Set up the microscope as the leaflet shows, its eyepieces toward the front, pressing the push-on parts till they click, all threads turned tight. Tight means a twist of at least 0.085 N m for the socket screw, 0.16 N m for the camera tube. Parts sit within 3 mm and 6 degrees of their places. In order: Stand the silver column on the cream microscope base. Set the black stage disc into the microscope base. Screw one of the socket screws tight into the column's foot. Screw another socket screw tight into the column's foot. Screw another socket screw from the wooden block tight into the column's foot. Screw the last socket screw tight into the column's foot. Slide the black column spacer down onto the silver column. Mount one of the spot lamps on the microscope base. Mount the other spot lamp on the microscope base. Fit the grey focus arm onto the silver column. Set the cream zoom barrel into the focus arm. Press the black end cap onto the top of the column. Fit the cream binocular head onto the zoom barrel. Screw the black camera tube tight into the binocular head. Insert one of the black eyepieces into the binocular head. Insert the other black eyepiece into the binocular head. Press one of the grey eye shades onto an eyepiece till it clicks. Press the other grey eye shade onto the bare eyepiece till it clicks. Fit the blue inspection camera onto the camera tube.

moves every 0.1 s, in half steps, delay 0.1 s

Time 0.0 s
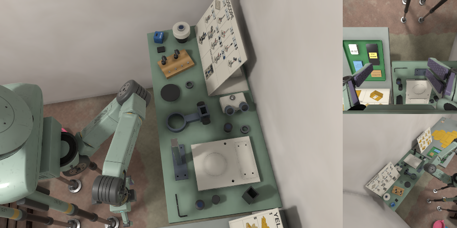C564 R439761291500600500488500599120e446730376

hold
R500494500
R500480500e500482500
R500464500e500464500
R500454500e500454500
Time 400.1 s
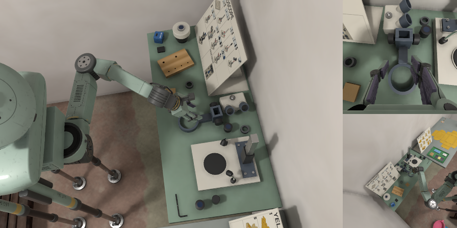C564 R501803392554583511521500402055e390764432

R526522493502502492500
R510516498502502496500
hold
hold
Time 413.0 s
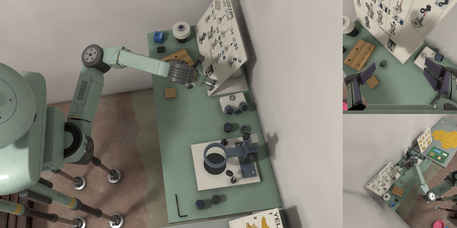C564 R505775425531584543581500442112e402743428

R472518607500470502500
R472518609500470502500
R472518607500472500500
R472518607500472500500
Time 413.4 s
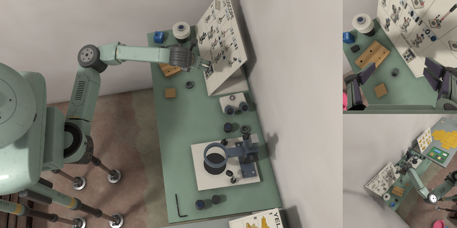C564 R498780450520585548593500462112e398745429

R472520605500470500500
R472520607500470500500
R474522605500470500500
R474520603500472500500
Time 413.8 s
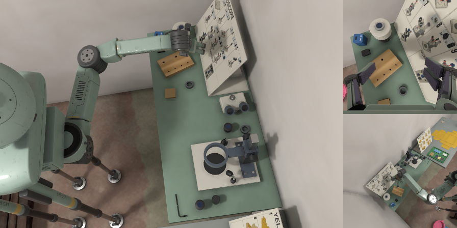C564 R493783470510586550598500480112e399747430

R474524605500470500500
R474524605500472500500
R475528601500472500500
R479526583500476498500
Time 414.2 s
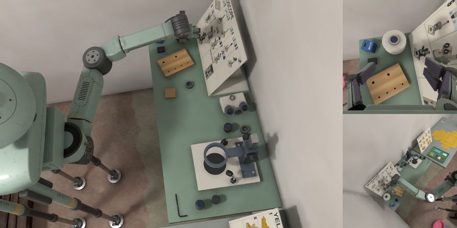C564 R487789494498587550600500504112e406750429

R486520557500484498500
R493508530502492500500
hold
hold
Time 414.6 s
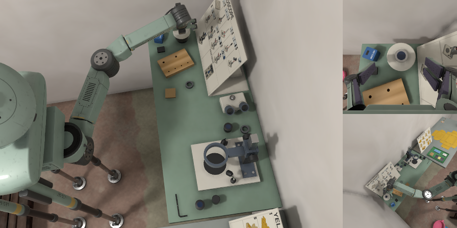C564 R485792502494587550599500512112e410751428

hold
hold
hold
R502500500
hold
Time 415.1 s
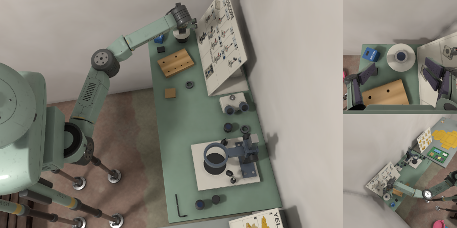C564 R485792502494586550599500512112e410751428

R502500500
hold
hold
R502510504
R502522510
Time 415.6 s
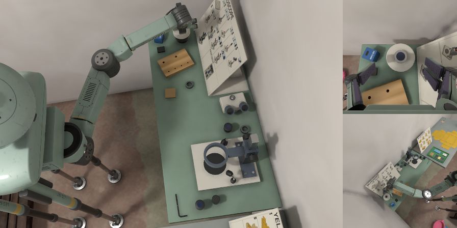C564 R485792502494586550599500512112e411751428

R501536516
R499542520
R499540520
R499532518
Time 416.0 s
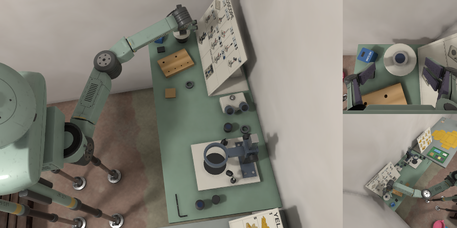C564 R485799505494587550599500512112e412755428

R500522514
R498514508
R500506504
hold
